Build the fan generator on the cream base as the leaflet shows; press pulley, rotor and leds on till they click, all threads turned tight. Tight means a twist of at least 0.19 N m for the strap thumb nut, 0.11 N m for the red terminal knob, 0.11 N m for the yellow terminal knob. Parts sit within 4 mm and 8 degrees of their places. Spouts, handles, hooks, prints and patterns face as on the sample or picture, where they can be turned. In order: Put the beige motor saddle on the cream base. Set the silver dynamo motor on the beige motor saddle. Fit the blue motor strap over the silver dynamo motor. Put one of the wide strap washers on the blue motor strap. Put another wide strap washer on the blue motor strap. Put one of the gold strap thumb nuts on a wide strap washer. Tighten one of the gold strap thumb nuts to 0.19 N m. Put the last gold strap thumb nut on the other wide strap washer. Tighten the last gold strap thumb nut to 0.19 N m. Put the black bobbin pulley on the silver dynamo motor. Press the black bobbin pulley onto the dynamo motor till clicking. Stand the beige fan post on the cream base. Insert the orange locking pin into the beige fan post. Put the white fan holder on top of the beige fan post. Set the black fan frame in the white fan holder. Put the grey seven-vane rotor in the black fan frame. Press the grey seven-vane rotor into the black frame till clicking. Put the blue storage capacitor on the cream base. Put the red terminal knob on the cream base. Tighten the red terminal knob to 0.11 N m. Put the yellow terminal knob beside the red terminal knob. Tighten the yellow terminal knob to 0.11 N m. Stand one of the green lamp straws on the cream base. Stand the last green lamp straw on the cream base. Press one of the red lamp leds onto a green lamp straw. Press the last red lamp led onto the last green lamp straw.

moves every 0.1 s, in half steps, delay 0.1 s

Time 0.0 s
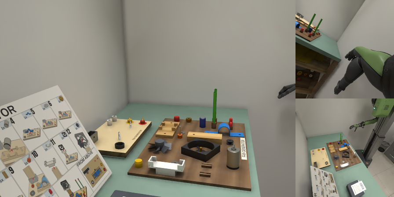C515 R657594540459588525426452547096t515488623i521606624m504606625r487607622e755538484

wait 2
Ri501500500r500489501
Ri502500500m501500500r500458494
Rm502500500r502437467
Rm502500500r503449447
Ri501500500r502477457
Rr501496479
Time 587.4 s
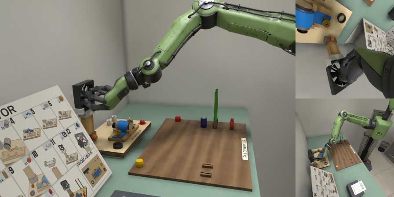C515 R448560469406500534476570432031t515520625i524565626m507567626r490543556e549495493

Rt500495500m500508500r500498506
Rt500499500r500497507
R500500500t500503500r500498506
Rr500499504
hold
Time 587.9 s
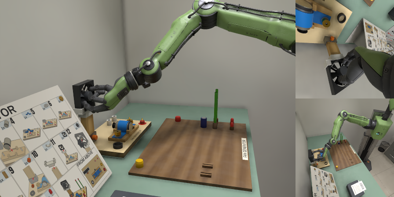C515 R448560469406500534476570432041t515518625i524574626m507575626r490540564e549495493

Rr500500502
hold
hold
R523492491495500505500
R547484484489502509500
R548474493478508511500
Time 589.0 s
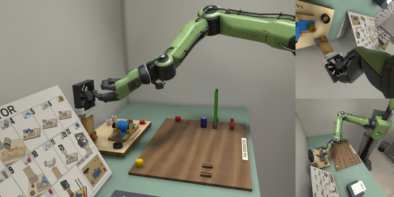C515 R459551470411502546458541419041t515519625i524575626m507575626r490540566e558504512

R514470514466518511500
R508470513466518511500
R502468514466518511500
R498468514466518511500
R492466517466520511500
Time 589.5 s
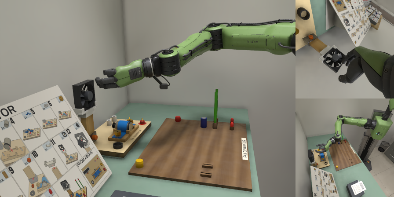C515 R461543475420511559441507419041t515519625i524575626m507575626r490540566e563521518

R488464516468520512500
R483462518468520510500
R483458522466522509500
R482460526467522507500
R484462528467522505500
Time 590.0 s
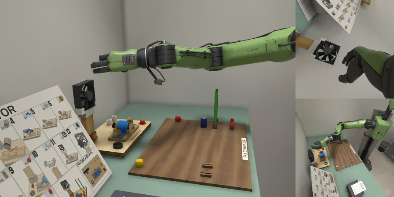C515 R457536480430523568429483432041t515519625i524575626m507575626r490540566e562540513

R486468526469522504500
R490472525467522501500
R495480522468522500500
R498484516468522498500
R497492510467522493500
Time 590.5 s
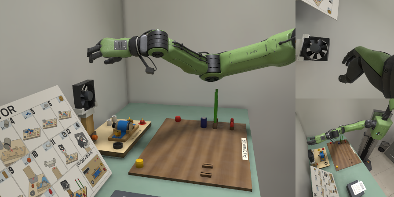C515 R455531486446546570416465458041t515519625i524575626m507575626r490540566e556546504

R498498502467520491500
R497504494467518491500
R496506487467516489500
R494508483465516487500
R491510479465514487500
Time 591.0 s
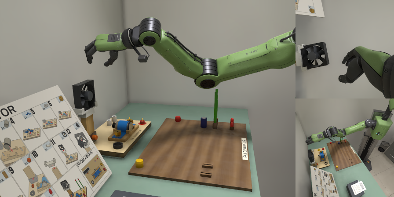C515 R454533484460569561409464481041t515519625i524575626m507575626r490540566e549548490

R487510476465514487500
R485510478466512485500
R483512479466514485500
R479512479463514487500
R476514481465514487500
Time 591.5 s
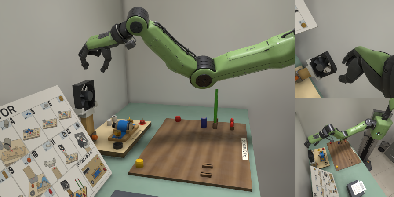C515 R451537477476589539404473502041t515519625i524575626m507575626r490540566e543542476

R476516484465514487500
R476518486465516487500
R477520489467516489500
R479522489467516489500
R484524488469516490500
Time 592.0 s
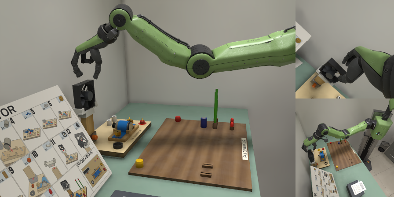C515 R445543472492599509403490524041t515519625i524575626m507575626r490540566e538531467

R488520488475514490500
R493516489481510493500
R497508492488506496500
hold
hold
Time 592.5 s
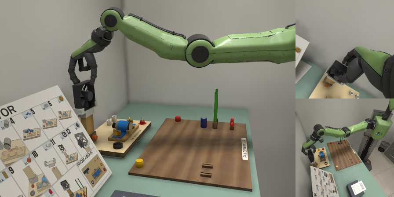C515 R444546470497600498405498531041t515519625i524575626m507575626r490540566e538524465

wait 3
R500500502
hold
hold
R502498500
hold
hold
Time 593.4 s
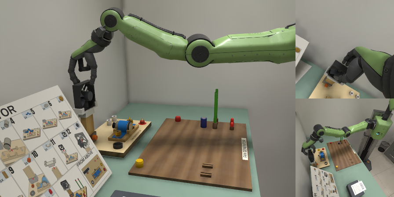C515 R444546470497600498405498531041t515519625i524575626m507575626r490540566e538524465

R500504500
R500506500e500504500
hold
hold
hold
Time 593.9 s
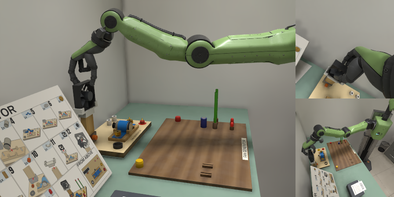C515 R444547470497600498405498531041t515519625i524575626m507575626r490540566e538525465

hold
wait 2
Rt500498500i500503500m500501500
Rt500490501i499513502m499508501r500499509
Rt500479501i498522501m499519501r499507535
Rt500473499i497522499m498526500r498533553
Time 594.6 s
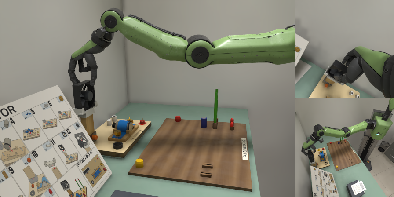C515 R444547470497600498405498531053t515513625i523583627m506579626r490539572e538525465

Rt501479497i498518497m498523499r498560544
Rr499555521
Rm499506499r500541504
Rr500522497
Rt500506501i500498500m500498499r500502498
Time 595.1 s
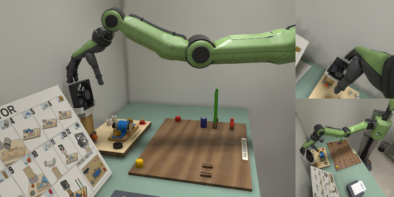C515 R444547470497600498405498531096t515488623i521604625m504606626r488603623e538525465

R502496498t500515502i500490501m500489500r500489499
R504494499t500515501i500490500m500488500
R502506500t500512500i500492499m500488500r500487500
R498522502500500498500t500503500i500493499m500489500r500494500
R496532501501502496500t499503500i500496500m500495500r500494500
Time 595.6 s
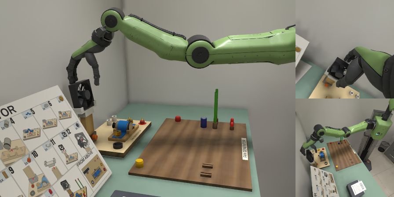C515 R444548470498600498405498531070t515505625i521590625m504591625r488591621e538525465

R498536502t500504500i500499500m500499500r500496500
R500534500502502498500t500519499i500493501m500498500
R500528500502500498500t500500499i500499500m500499500
R500522500502500498500t500497500i500499500m500498500
R500518500
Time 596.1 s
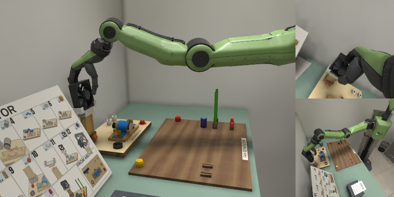C515 R443556471500600499405500532058t515513624i521585626m504587625r488587621e538528465

hold
R500504500t500499500
Rt500502500i500499500m500497500r500497500
Rt500510500i500490500m500489500r500489500
Rt500511500i500489500m500488500r500488500
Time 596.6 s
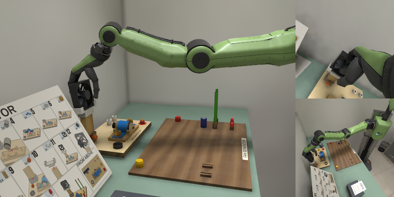C515 R443558471500600500405500532062t515509625i521586626m504585625r488585621e538528465

Rt500511500i500489500m500488500r500488500
Rt500510500i500487500m500488500r500488500
Rt500510500i500487500m500501500r500489500
Rt500510500i500487500r500489500
Rt500502499i500496499m500498499r500495500
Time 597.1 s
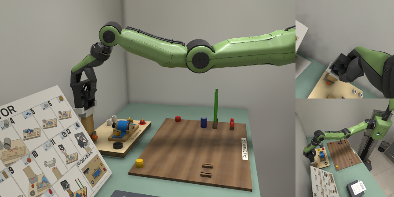C515 R443558471500600500405500532033t515523625i521569627m504574626r488564621e538528465

Rt502518494i500488495m500489498
Rt504537485i499477491m500484496
Rt507551472i499468485m501483494
R502498498m501484494
Rt507549472i499466484m501482493r500498500
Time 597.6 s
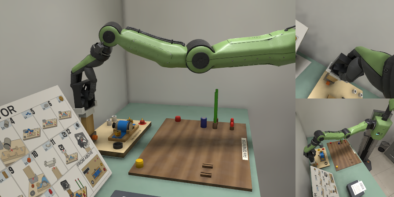C515 R443558471500600500405500532026t515527624i520568625m504569625r488562621e538528465

Rt507548473
Ri500465484
Rm500481493
hold
hold
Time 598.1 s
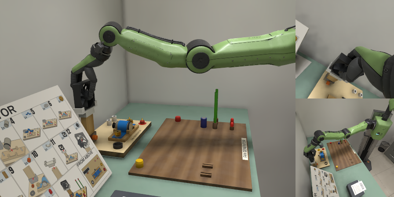C515 R443558471500600500405500532026t515527624i520568626m503568625r488561622e538528465

hold
Rt506543479i500470488m501484494
R500500500t502520494i500487497m501493498
Rt500499500i501500500m500501500r500501500
Rt501498500i504502500m500502500r500503500
Rt500497500i501503500m500503500r500504500
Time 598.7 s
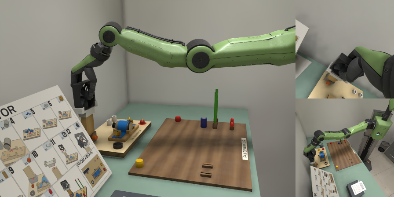C515 R443558471500600500405500532030t515525624i519570626m503570626r488561621e538528465

Rt500497500i501503500m500504500r500505500
Rt500489500i501509500m500509500r500513500
Rt500483500i501516500m500516500r500521500
Rt500486500i501513499m501512499r500518500
Ri501507499r500512500
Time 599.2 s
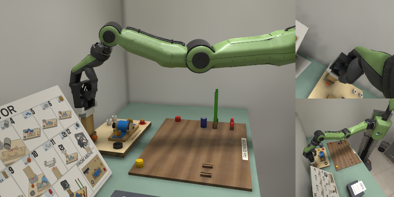C515 R443558471500600500405500532057t515511624i520583626m503583626r488579622e538528465

Rt500498500m501501500
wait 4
R502500500
hold
hold
R502500500500500500500t500506500i500494500m500496500r500496500
Rt500514500i500487500m500488500r500488500
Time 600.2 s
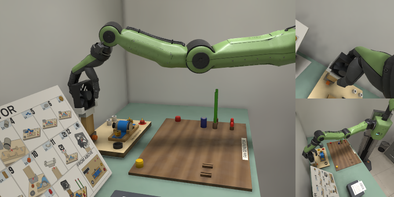C515 R443558471500600500405500532062t515508624i521586625m504586625r488586622e538529465

Ri500487500m500488500r500488500
Rt500506501i500493501m500492500r500492500
Rt501512498i500493499m500497499r500495500
Rt499500500i500498500m500497500
Rt500506498i500495499m500497499r500497500
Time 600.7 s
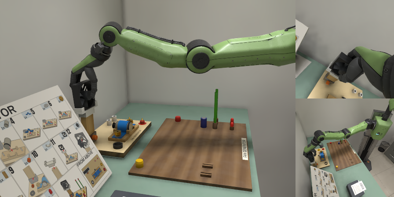C515 R443558471500600500405500532033t516524624i521571625m504573625r488573622e538529465

Rt502524493i499485497m500491498r500494500
Rt505541483i499475492m500487496
Rt504536485i499477492
Rt500489502i500506501m500505501r500508500
Rt500477501i500516500m500516500r500517500
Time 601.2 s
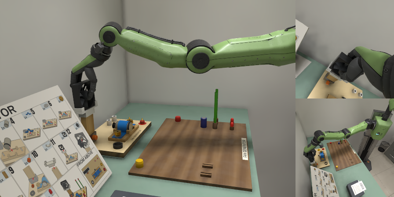C515 R443558471500600500405500532028t515528623i521571625m504571625r488569622e538529465

Rt500474500i500519500m500518500r500515500
Rt500483500i500513500m500512500r500510500
Rt500498500i500502500m500502500
Rt500504500i500497500m500497500
hold
